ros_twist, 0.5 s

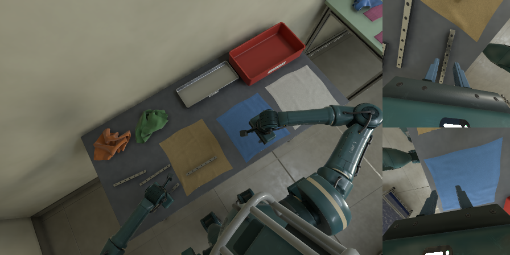R 341 -262 143, 0 0 -100, 100 0 0, 45. L 341 227 55, 0 -1 -100, -97 -26 0, 35. Base. Camera 220 53 1133, 30 -8 -95, -51 -85 -9

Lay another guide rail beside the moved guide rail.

right_twist: {linear: {x: 0.000, y: 0.000, z: 0.000}, angular: {x: 0.00, y: 0.00, z: 0.00}}
right_gripper: {position: 0.045}
left_twist: {linear: {x: -0.003, y: 0.015, z: -0.019}, angular: {x: 0.00, y: 0.00, z: 0.01}}
left_gripper: {position: 0.035}
cmd_vel: {linear: {x: 0.000, y: 0.000}, angular: {z: 0.000}}
